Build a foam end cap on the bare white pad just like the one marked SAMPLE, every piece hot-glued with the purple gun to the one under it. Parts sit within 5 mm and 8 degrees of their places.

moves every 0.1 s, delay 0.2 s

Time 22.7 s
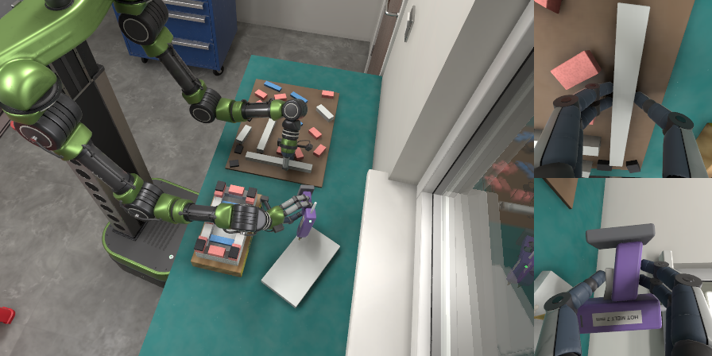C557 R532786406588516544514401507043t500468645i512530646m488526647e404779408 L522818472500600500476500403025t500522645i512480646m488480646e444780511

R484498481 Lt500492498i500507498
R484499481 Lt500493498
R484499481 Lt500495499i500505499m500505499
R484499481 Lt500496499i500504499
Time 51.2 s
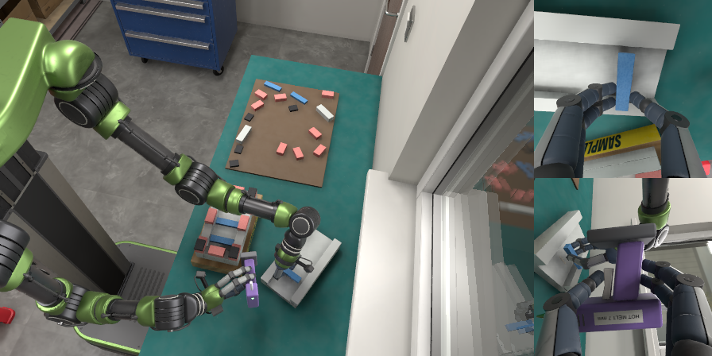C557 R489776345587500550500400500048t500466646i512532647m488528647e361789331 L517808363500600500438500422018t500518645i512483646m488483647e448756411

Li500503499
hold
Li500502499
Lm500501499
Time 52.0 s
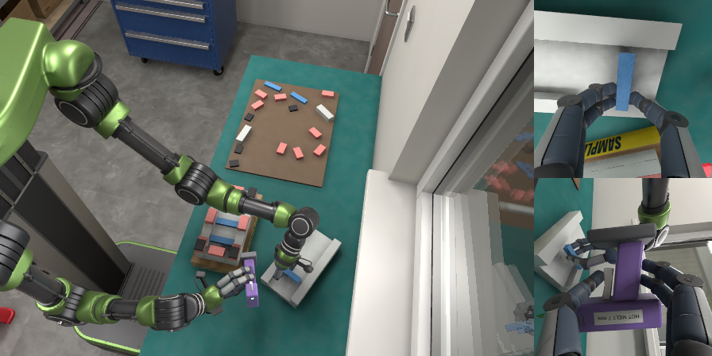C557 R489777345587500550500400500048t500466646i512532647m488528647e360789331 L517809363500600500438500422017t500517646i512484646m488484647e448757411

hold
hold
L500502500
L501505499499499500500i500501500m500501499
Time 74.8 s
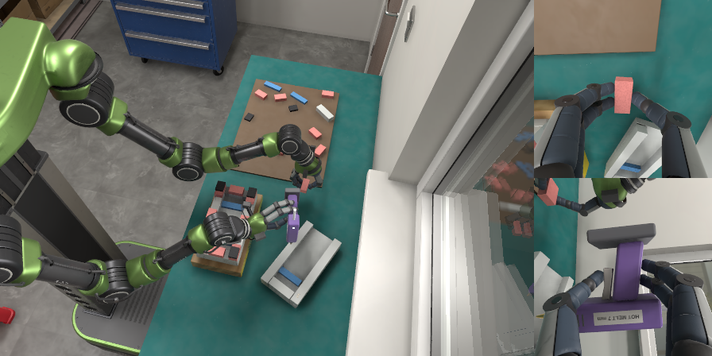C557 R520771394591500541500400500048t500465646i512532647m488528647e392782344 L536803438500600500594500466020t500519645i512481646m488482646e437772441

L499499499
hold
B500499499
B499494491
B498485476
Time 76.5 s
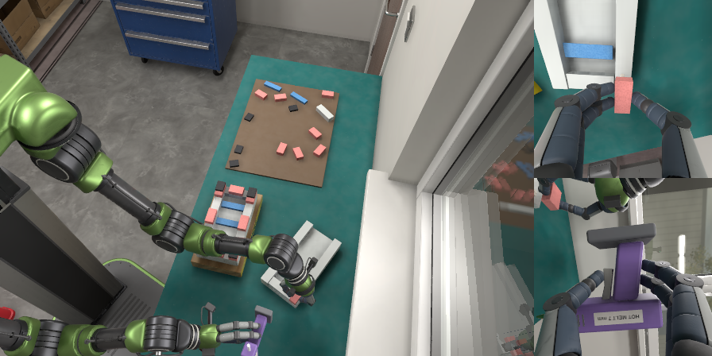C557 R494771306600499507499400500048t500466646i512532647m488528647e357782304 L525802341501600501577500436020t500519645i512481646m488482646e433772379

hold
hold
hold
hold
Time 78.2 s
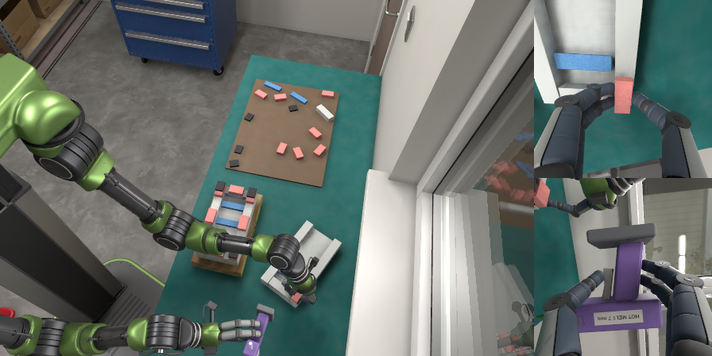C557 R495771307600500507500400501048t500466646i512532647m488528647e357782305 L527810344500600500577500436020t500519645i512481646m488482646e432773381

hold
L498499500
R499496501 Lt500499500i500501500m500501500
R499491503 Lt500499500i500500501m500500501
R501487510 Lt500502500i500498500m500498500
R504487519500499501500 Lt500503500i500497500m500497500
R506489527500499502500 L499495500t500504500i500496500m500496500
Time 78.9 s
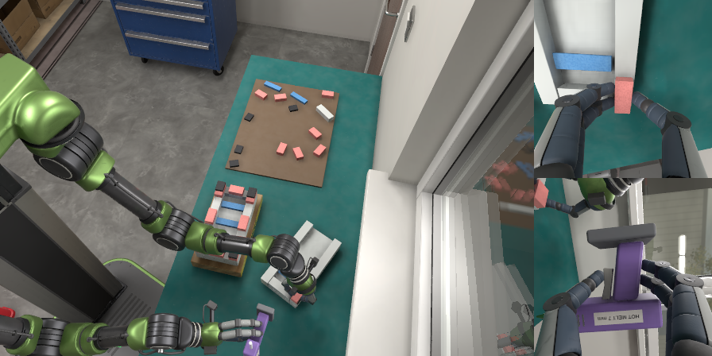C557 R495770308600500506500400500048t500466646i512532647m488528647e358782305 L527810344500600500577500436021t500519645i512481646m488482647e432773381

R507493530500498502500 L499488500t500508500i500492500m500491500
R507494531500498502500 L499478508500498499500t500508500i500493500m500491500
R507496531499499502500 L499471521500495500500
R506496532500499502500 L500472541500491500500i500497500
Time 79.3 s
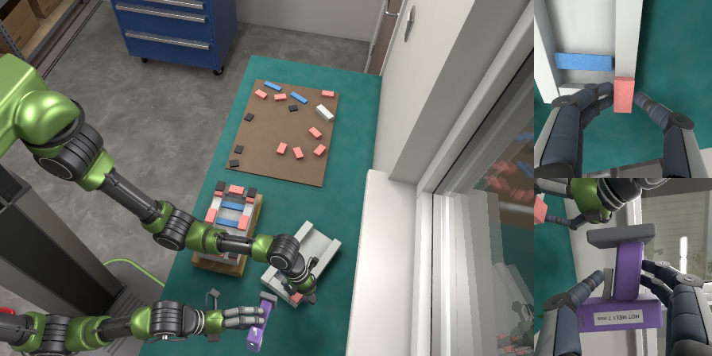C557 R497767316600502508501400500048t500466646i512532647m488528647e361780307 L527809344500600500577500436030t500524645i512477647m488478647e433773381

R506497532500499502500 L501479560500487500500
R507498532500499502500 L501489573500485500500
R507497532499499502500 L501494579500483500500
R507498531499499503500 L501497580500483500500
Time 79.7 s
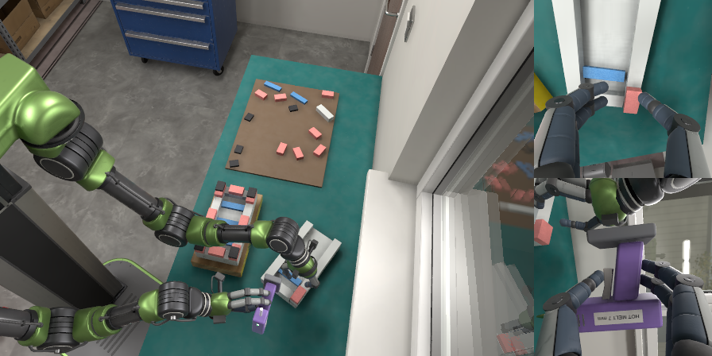C557 R500766327600504509504400501048t500466646i512532647m488528647e365778311 L527800356501600500582499443042t500530645i512472647m488471647e433773385

R507498531 L502497580500482500500
R507499531500499502500 L502498579501482500500
R507499532500499502500 L502499579501482500500
R507499532500499502500 L501499579501483500500
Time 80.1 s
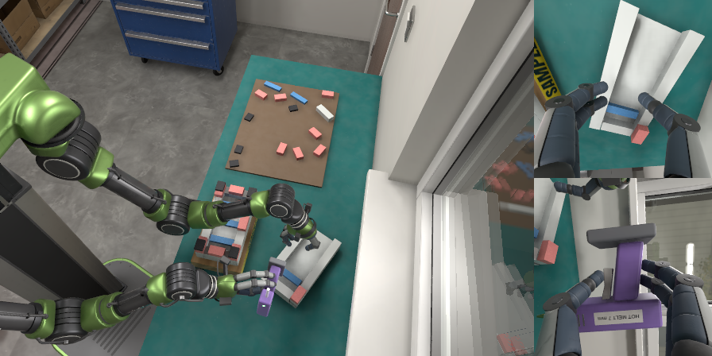C557 R503766338599507510507400501048t500466646i512532647m488528647e370775316 L528798384501600499592499462042t500530645i512471647m488471647e431775395

R507499531500499502500 L501499580500483500500
R507500531500499502500 L501499580500483500500
R507500531500499502500 L502500580500483500500
R507501531500499503500 L502501579501483500500
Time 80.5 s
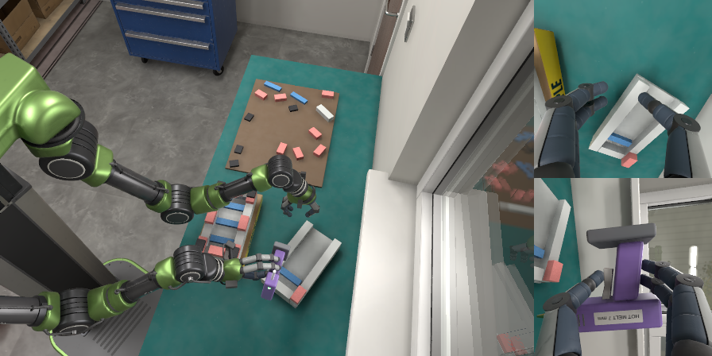C557 R507766350599509511509400501048t500466646i512532647m488528647e374771321 L529799412501600499598499482042t500530645i512471647m488471647e432775404

R506502532 L501502580501483500500
R506502531500500502500 L501503580501484500500
R506504531499500502500 L501503580501485500500
R506507529499500502500 L501505580501485500500
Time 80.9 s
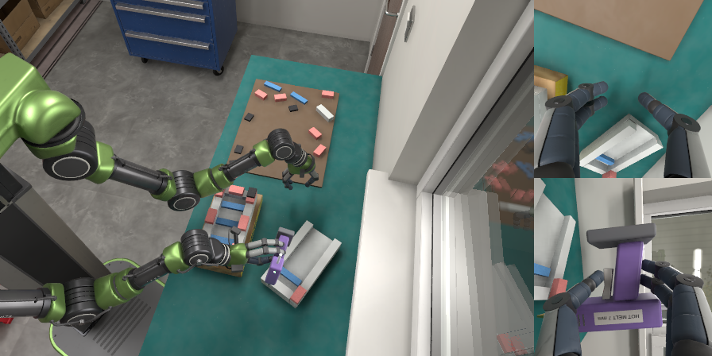C557 R510767361599512512512401501048t500466646i512532647m488528647e379766326 L530799441500600499600500503042t500530645i512471647m488471647e434771415

R506512527500499502500 L501508579501485499500
R504516520 L501516571500487499500
R502517512t500506499m500497499 L501527557500490499500
R499516505 L500530537501494500500
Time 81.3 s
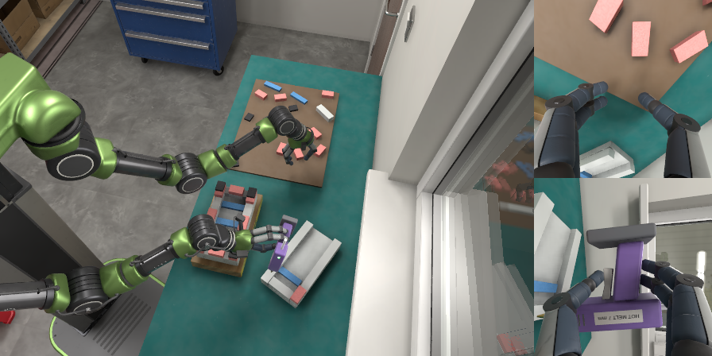C557 R512769371598515512514401502048t500466646i512532647m488528647e382761332 L531801466500600499598501520042t500530645i512471647m488471647e439764427

R498511500 L499524518
R498505499 L499514505501499499500
hold
hold
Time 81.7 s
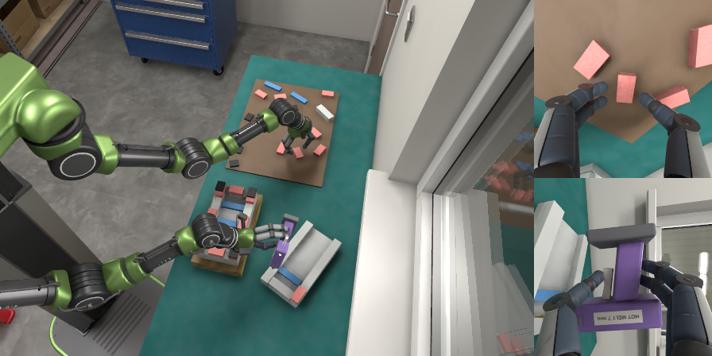C557 R513776375598515512515401502047t500466646i512532647m488528647e383760333 L532812486499600499595501531042t500530645i512471647m488471647e441757435

L498499499
hold
hold
R497504500t500510498i500496500m500495499 L501504498501500500500t500495500i500505500m500506500
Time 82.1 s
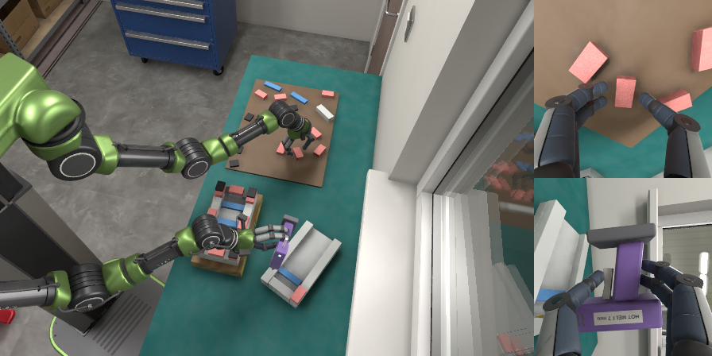C557 R513777375598515512515401502047t500466646i512532647m488528647e382761333 L532813486500600499595500531042t500530645i512471647m488471647e441758435

R496509500499501500500t500513497i500493499m500492498 L502510497
R496511500t500514497i500492499 L502512497501501500500t500495500i500505500
R497508500m500492498 L500510498t500495500i500505500m500506500
R496504497t500511498m500492498 Lt500495500i500505500
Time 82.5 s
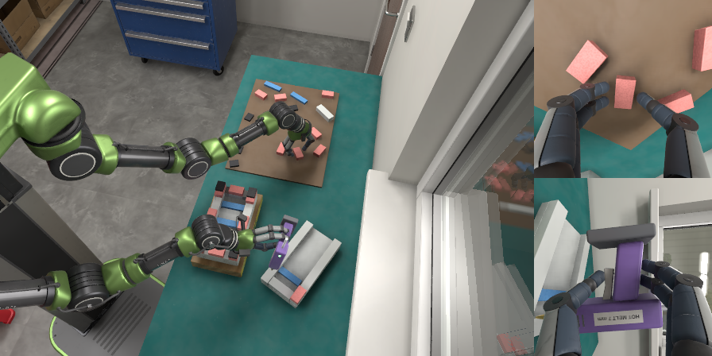C557 R513777375598515512515401502046t500467645i512532647m488528647e382761333 L532814486500600500595500531038t500528645i512473647m488473647e441758434

R495501495i500493499 L498501499500500500500t500498500i500501500m500502500
R494499493 L498499499t500495499i500504499m500504499
R493499493 Lt500492497i500507498m500507498
R495498495 Lt500492497
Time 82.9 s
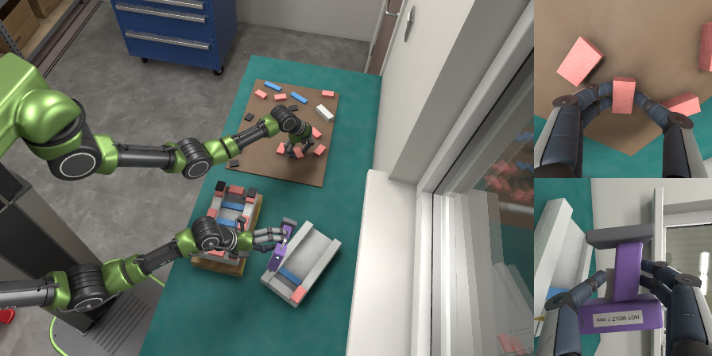C557 R512781375598516512515401502042t500469645i512530647m488526646e381762332 L533818485500600500595500531027t500522645i512479647m488479647e442757434

Lm500507498
Lt500494499m500506498
Lt500495499
Lt500496499i500504499m500504499
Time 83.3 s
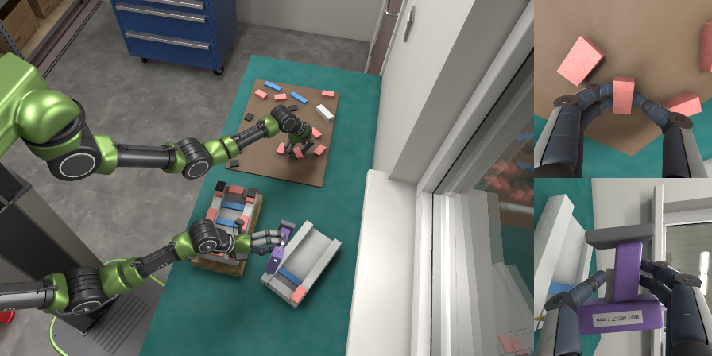C557 R511781373598516512515401502042t500469645i512530647m488526646e380763331 L533818485500600500595500531022t500520644i512480646m488481646e442757434

Rt500509498i500494499m500494499 L499497499t500497499i500503499m500503499
Rt500507499i500495499m500495499 L498491499t500498500i500502500
Rt500506499i500496499m500496499 L498482497t500499500m500502500
R498495500t500505499i500497499m500496499 L495467487500502500500t500498500
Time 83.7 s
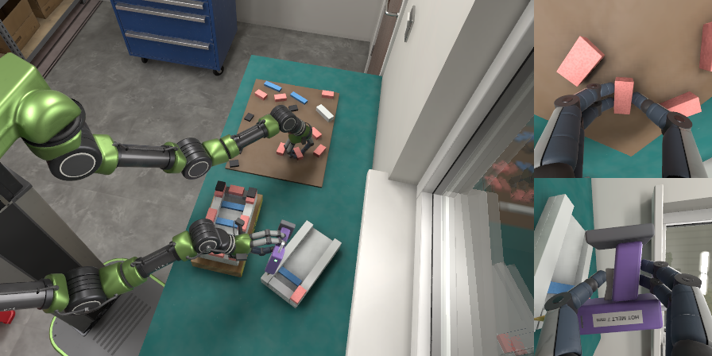C557 R511781373598516511515401502042t500469645i512530647m488526646e380763331 L533818485500600500595500531020t500519644i512482646m488482646e442757434

R498490499t500505499i500498500m500497500 L492456472500505500500
R498482499m500497500 L487459451500509500500
R499477497m500498499 L483471435500511500500
R501473490t500505499m500497499 L481483425500513501500
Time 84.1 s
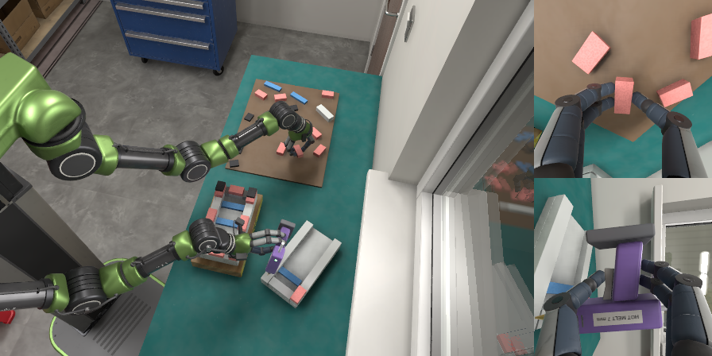C557 R511780373598516512515401502045t500467645i512531647m488527646e380763331 L532809481500600501596499528021t500519645i512482646m488482646e440760432

R505473481 L481489423499515501500
R508478471 L481493422499516501500
R510484464500500500500i500497499 L481495422499517501500
R510490461 L480496422499517500500
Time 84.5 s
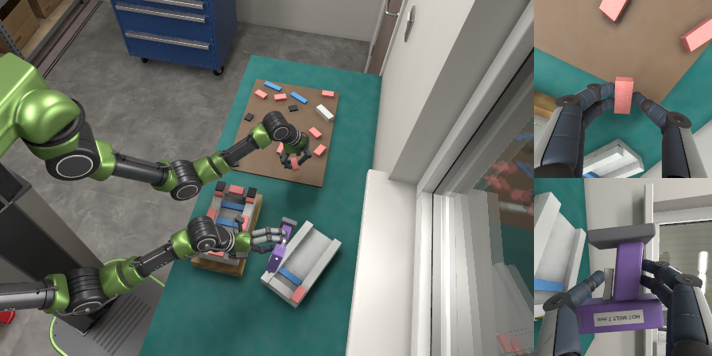C557 R512772370598516512515401502047t500466645i512532647m488528646e381763331 L526801457501600501599499514020t500519645i512482646m488482646e433771420

R510493460 L480496422499517500500
R510495461 L480497422499518500500
R510496461 L481498422500519501500
R511497460 L481499422500519501500
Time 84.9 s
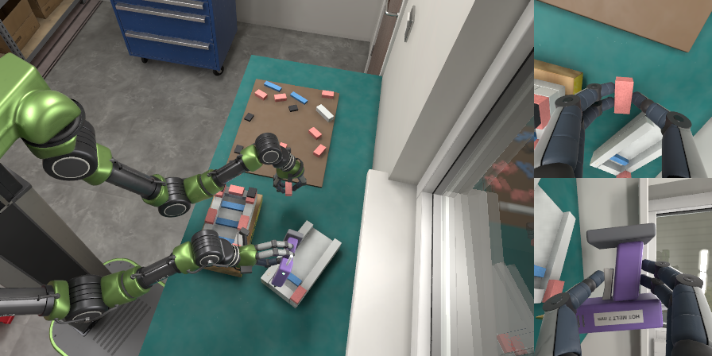C557 R516768357598516512516401502047t500466645i512532647m488528646e384762325 L520799430501600501600499494020t500519645i512482646m488482646e425778409

R511498459 L481500423500520501500
R511498460 L481500423499520500500
R510499460 L481501423499520500500
R510501461 L481501423499520500500
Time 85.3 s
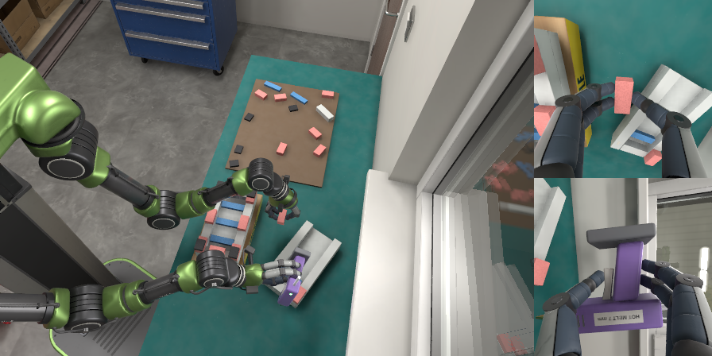C557 R520767343598516512516401502047t500466645i512532647m488528646e386762319 L514799403501600501596500471020t500519645i512482646m488482646e419781400

R510503460 L481504425499520501500
R509506464 L483510433499518500500
R507508469 L486516445499515500500
R504510480 L490517466499510500500
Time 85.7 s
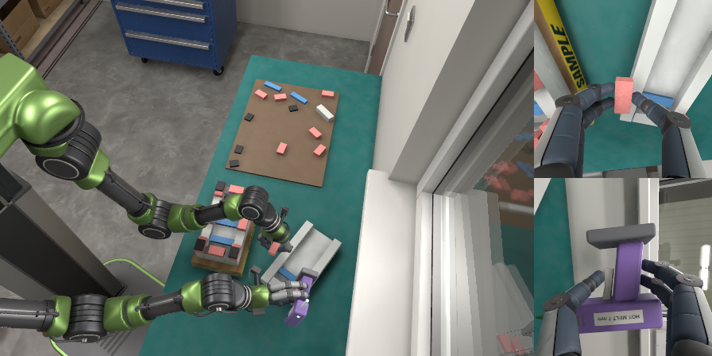C557 R525768329598516512516401502047t500466645i512532647m488528646e388760313 L508800375501600501586500448020t500519645i512482646m488482646e415783393

R501509489 L495514485
R499506497 L498508497
hold
hold
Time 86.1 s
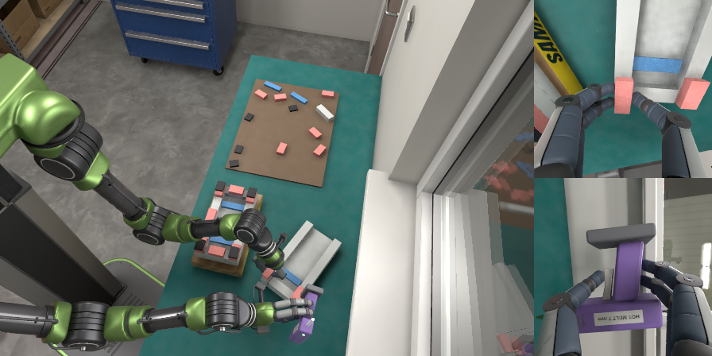C557 R527771320598516512516401502047t500466645i512532647m488528646e389759309 L504805361500600500577500437020t500519645i512482646m488482646e413784390

hold
L498503500
L498506500
L498509501
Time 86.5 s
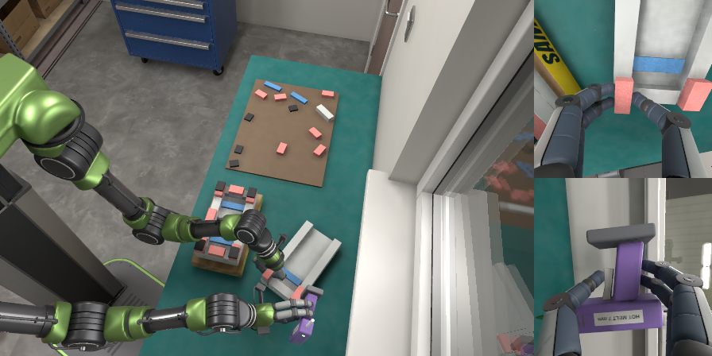C557 R527772320598516512516401502047t500466645i512532647m488528646e389760309 L504806361500600500577500437020t500519645i512482646m488482646e412784390

L498509500
L498506500
hold
hold
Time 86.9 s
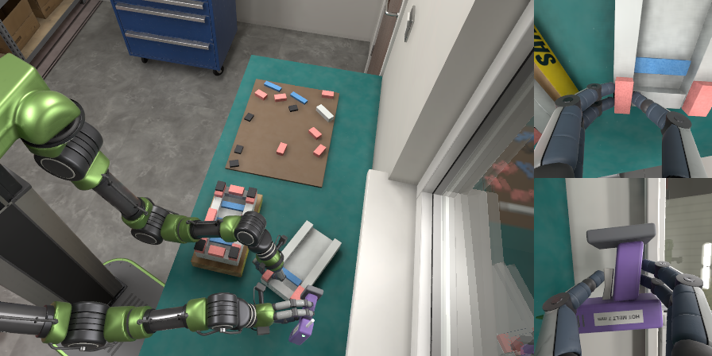C557 R527772320598516512516401502047t500466645i512532647m488528646e389759309 L504809361500600500577500437020t500519645i512482646m488482646e411784390

R499494500
R499490501 Lt500499500i500501500m500501500
R499486506 Lt500501500i500499500m500499500
R498485512500499499500 L498498500t500502500i500497500m500497500
R498487518500499498500 L499492500t500504500i500496500m500496500
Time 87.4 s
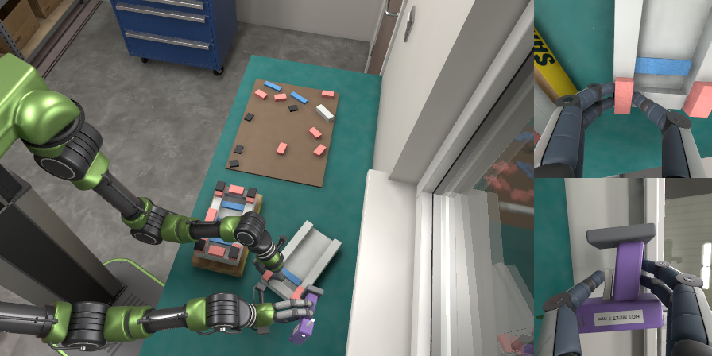C557 R527771320598516512516401502047t500466645i512532647m488528646e390759309 L504810361500600500577500437020t500519645i512482646m488482646e411784390

R499490521500499497500 L500483502t500505500i500495500m500495500
R499493522501499496500 L508473511501499499500t500508500i500492500m500491500
R499495522501499496500 L517467523501498499500
R498497523501498497500 L528472541500496500500i500495500
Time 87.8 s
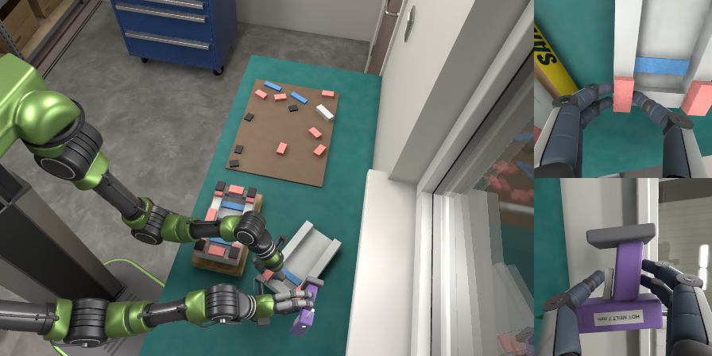C557 R527767326598514513514401502047t500466645i512532647m488528646e390759311 L504808361500600500577500437028t500523645i512478646m488479647e412784390

R499497523500498497500 L535481556500495500500t500502500
R499497524500499497500 L536490568500494500500
R499498524500499497500 L533494574500494500500
R498498523501499497500 L526496576500494500500
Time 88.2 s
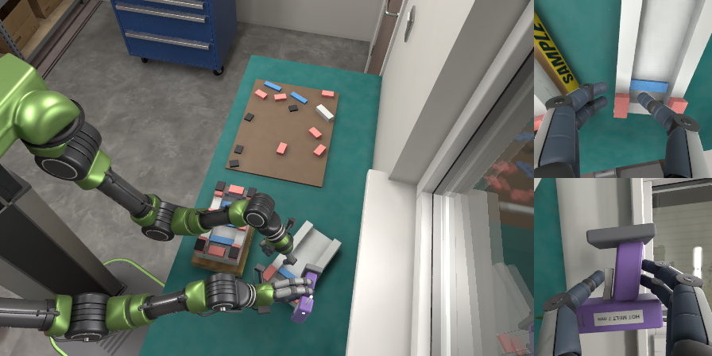C557 R527766334598510514510400501047t500466645i512532647m488528646e390759314 L513799373501600500580500440041t500529645i512472646m488471647e421781393

R498498523501498497500 L520496578500494500500
R498499523501499497500 L513497579501494499500
R499500523500499496500 L507497581501494499500
R499500523500499496500 L498498581501494499500
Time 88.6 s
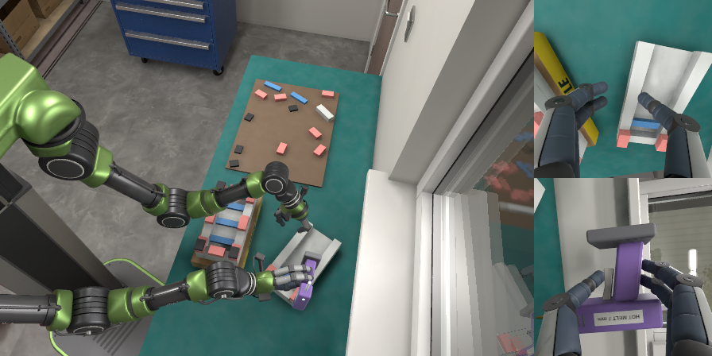C557 R528766342599506516506400501047t500466645i512532647m488528646e389758318 L523798400500600500584500446042t500530645i512471646m488471647e429776402

R499501522 L491498581501494500500
R498504521501499497500 L482500579500494500500
R498508518 L476499577500494500500
R498511511500499498500 L467501575500494500500
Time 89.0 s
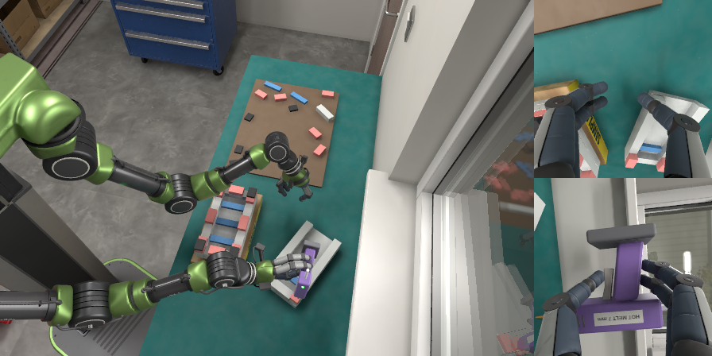C557 R528766350599503517503400501047t500466645i512532647m488528646e389758321 L525797425500600500587500451042t500530645i512471646m488471647e432773413

R498510505 L461501571501495500500
R498508501 L453502567501495500500
R498504500 L448503563501494500500
L443504558500494500500
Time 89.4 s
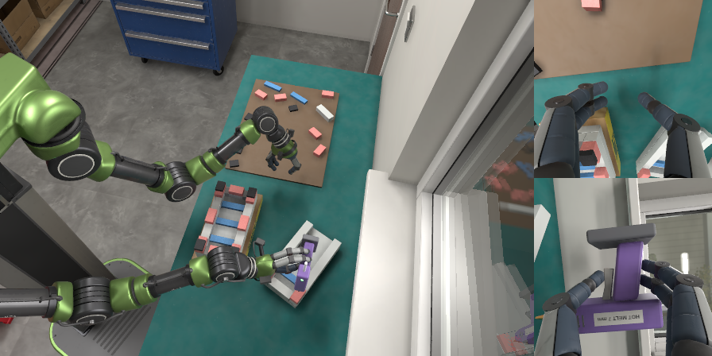C557 R528770356598500518500400500047t500466645i512532647m488528646e389757323 L515798456500600500591500458042t500530645i512471646m488471647e428773423

L439506554500494500500
L435510548500494500500
L434515543501494501500
L444528532500495501500
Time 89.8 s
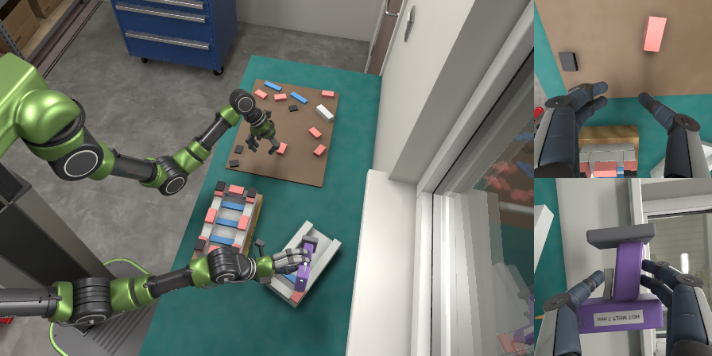C557 R528771356598500518500400500047t500466645i512532647m488528646e389757323 L496800477501600500594499465042t500530645i512471646m488471647e418775430

L459537521
L477534511
L490522504501499500500
L497509501
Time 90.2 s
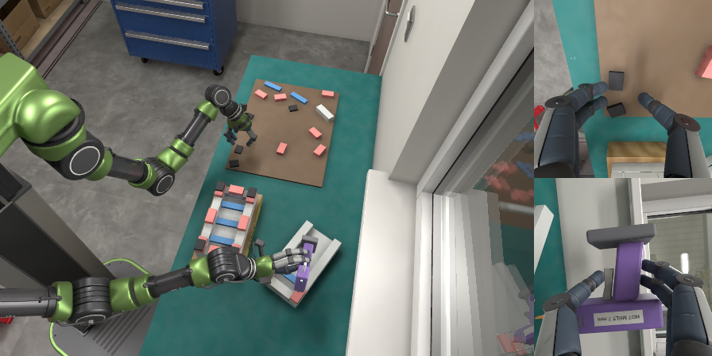C557 R528771356598500518500400500047t500466645i512532647m488528646e389757323 L476808490500600500596500471042t500530645i512471646m488471647e408779431

hold
hold
hold
hold
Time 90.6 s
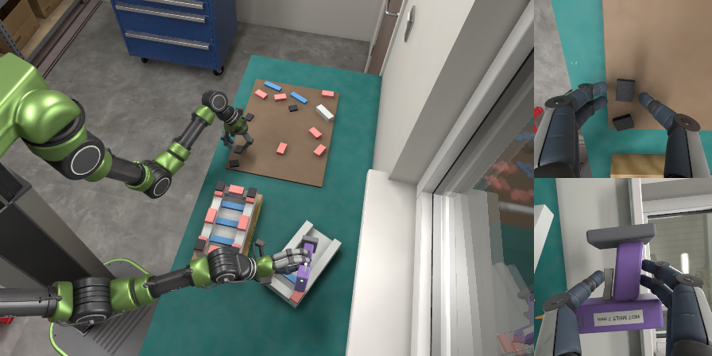C557 R528771356598500518500400500047t500466645i512532647m488528646e389757323 L474815491500600501596500471042t500530645i512471646m488471647e406780429

R498504500t500507499 L500505499t500496500i500504500m500504500
R498508500t500511498i500494499m500494499 L501510498499501500500i500505500m500505500
R498510500t500513497i500492499m500492498 L501512497t500496500m500505500
R498508500 L500509498t500496500i500505500m500505500
R496505498i500492499m500492498 L499505499500500500500t500496500i500505500m500505500
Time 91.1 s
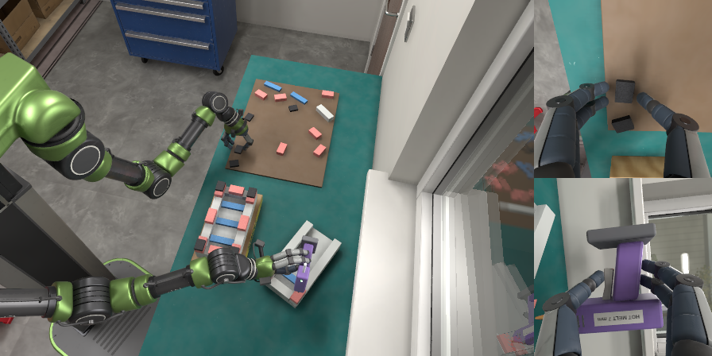C557 R528773356598500518500400500046t500467645i512531647m488528646e389757323 L474816491500600500596500471036t500527645i512474646m488474647e406780429

R495501496 Lt500496500
R494499495t500510498
R495498495 Lt500494499i500505499m500505499
R496499496 Lt500491497i500507498m500508498
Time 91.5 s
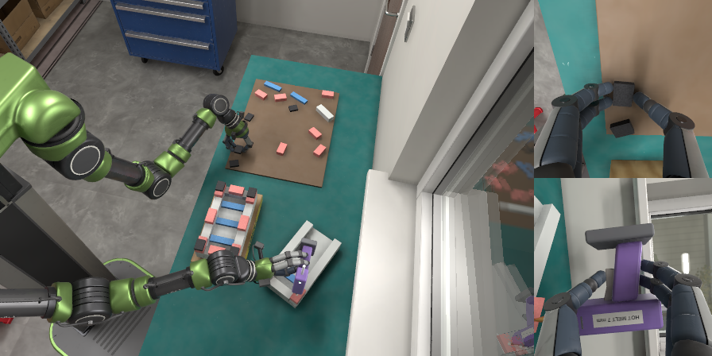C557 R527775355598500518500400500042t500469645i512530647m488526646e388758323 L474819491500600500596500471027t500523645i512478646m488478647e406780429

Lt500492497m500507498
Lt500493498
Lt500495499
Lt500496499i500505499
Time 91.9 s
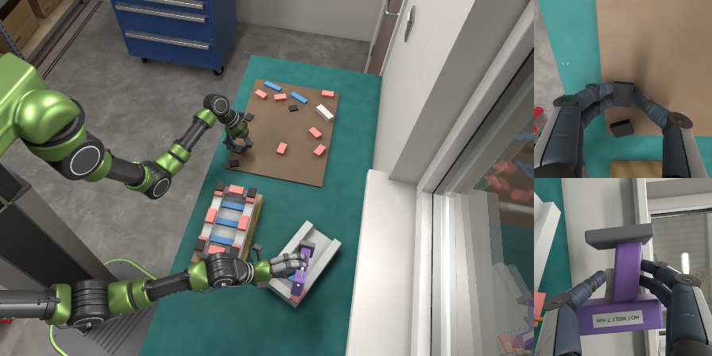C557 R526775354598500518500400500042t500469645i512530647m488526646e387760322 L474819491500600500596500471023t500520644i512480646m488480646e406780429

L499499500t500498499i500503499m500504499
Rt500507499i500496499m500495499 L499493500t500498500i500502500m500503500
Rt500506499i500497499m500496499 L500483499t500499500m500502500
R498495500t500505500m500497500 L506464495
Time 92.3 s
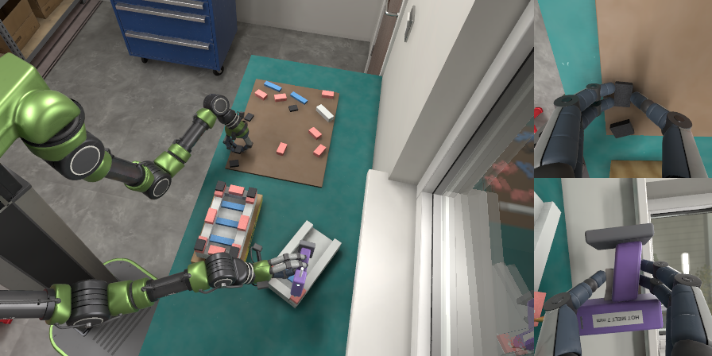C557 R526775354598500518500400500042t500469645i512530647m488526646e387760322 L474819491500600500596500471021t500519644i512481646m488481646e406780429

R498492500i500497500m500498500 L514450487500502500500
R498487499t500505500i500498500 L529451474500503500500t500499500i500501500m500501500
R498484499t500506499 L542462461500504500500t500500501
R497478497t500506499 L550476450500505500500
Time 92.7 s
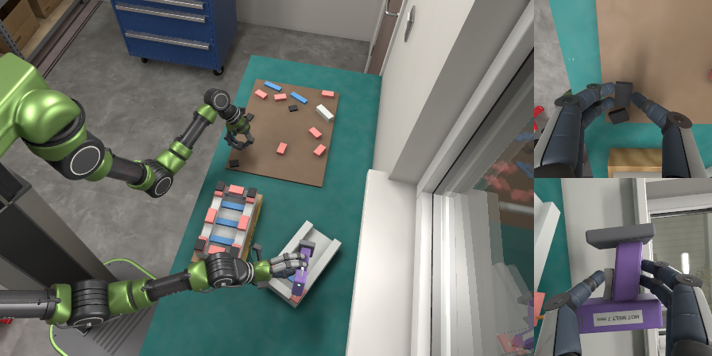C557 R526775354598500518500400500046t500467646i512531647m488527647e387760322 L476809489500600500596500470021t500519645i512481646m488482646e408779430

R495476495 L552483444500505500500i500501500
R490476490t500506499m500498499 L550488441500505500500t500500499i500499500m500499500
R484480485 L547490438499505499500
R480486480 L543492435499505499500
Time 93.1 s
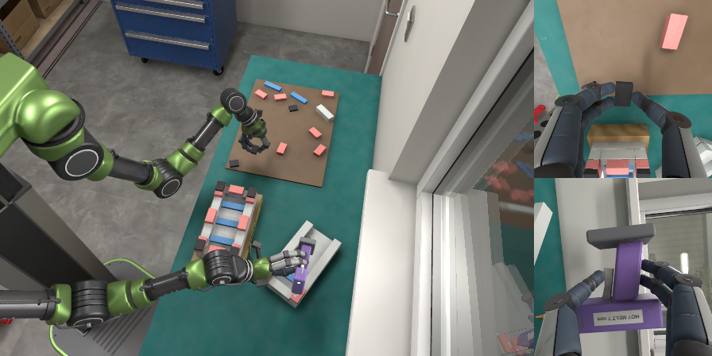C557 R526768353598500518500400500046t500466646i512531647m488527647e387760322 L493798473499600500594501465022t500521646i512481646m488482646e417777427

R478490478500499500500 L540493433499506499500m500501500
R477493477 L537494431500505500500t500499500i500501500
R477494477 L534495430500505499500t500498500i500502500m500502500
R477495476 L530496428500505499500
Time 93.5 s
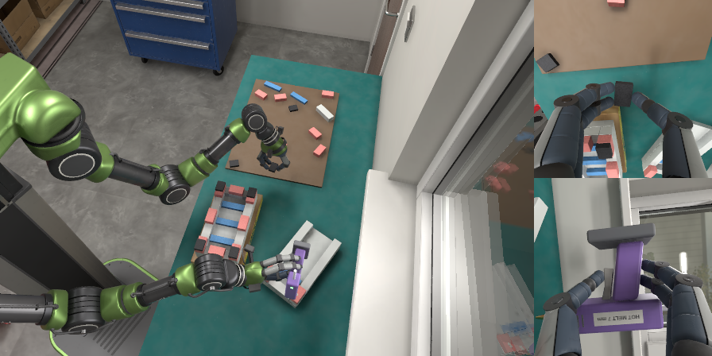C557 R520763347598501518500400500047t500466646i512531647m488528646e382765318 L509796451500600500591500459023t500521645i512480646m488480647e424776420

R477496477 L526497427500505499500
R477497477 L522497425500505500500
R477497477 L519498424499505500500t500499500
R477498477 L515498423499505499500i500501500
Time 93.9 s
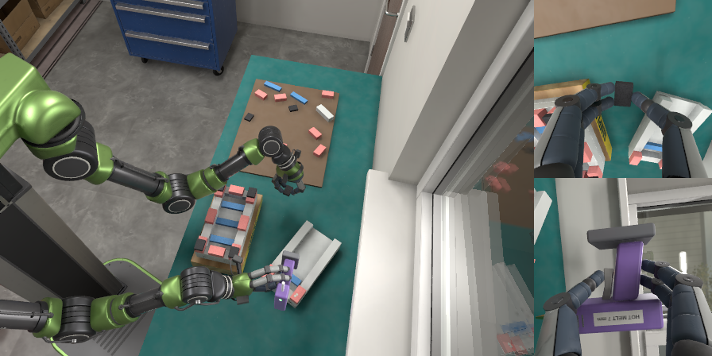C557 R512762339598501519501400500047t500466646i512531647m488528646e376771314 L521795426500600500589500454022t500520645i512481647m488481647e430775411

R477498476 L512499422500505499500
R477499477 L508499421500505499500m500501500
R477499476 L505499421500505500500t500499500
R477500477 L501499422499505500500
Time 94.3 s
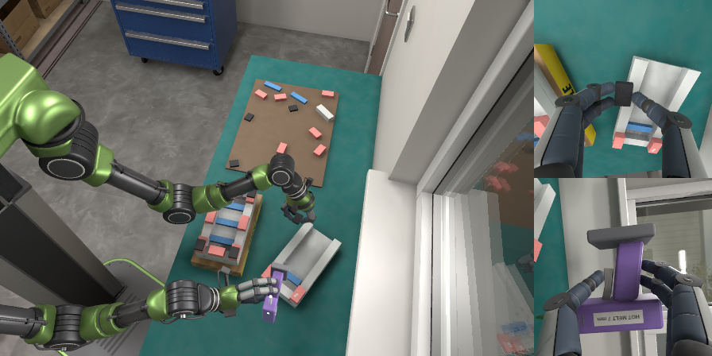C557 R504762331598501519501400500047t500466646i512531647m488528646e370775311 L528794399500600500586500448023t500521645i512481647m488481647e434773401

R477501477 L497501422499505499500
R477501477 L493503422499505499500
R477503477 L490505423500505499500i500500499
R480506479500501499500 L488511432500504500500
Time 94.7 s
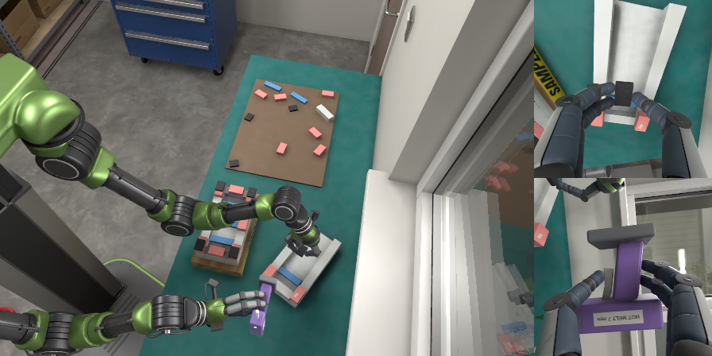C557 R497762322598500519500400500047t500466646i512532647m488528646e363779307 L529795371500600500582500443023t500521646i512481647m488481647e436772390

R483509483 L488517446500503500500
R489510489 L492518467
R493508495 L496514485t500500499i500500501
L498508496
